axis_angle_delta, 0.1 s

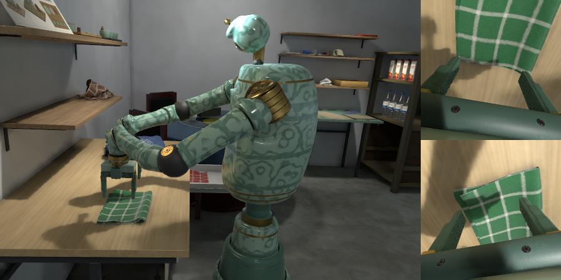R 532 -95 897, 2 1 -100, -100 0 -2, 82. L 520 95 899, 2 0 -100, -100 -1 -2, 90. Base. Camera 243 1149 1397, -3 -97 -26, -100 2 5

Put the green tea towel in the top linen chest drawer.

right position: -0.2 -0.1 -2.3; rotation: 0.03 0.99 -0.13 0.1; gripper: 9.0
left position: -0.2 -0.3 -2.5; rotation: 0.09 0.99 0.06 0.6
